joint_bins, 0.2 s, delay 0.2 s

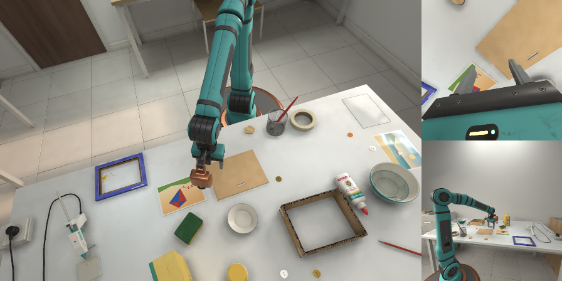R joints 20 -4 117 0 66 -5, 557 -180 86, 0 -1 -100, 26 97 -1, 72. Base. Camera 998 -122 890, -56 -5 -82, 5 99 -10

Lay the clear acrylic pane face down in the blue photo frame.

106 124 132 128 129 124 177 128 128 128
